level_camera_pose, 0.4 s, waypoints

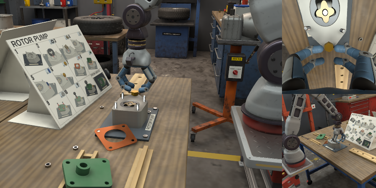R -14 330 933, -1 100 0, -97 -1 26, 25, tips 18 -21 130, 18 20 131, -18 20 130, -18 -20 130. Base. Camera 405, 0 34 94, 100 -1 0
R497582483499600500403499526025t500500500i500500500m500500500r500500500 B500500500

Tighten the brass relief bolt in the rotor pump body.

R495582483499600500400499494025
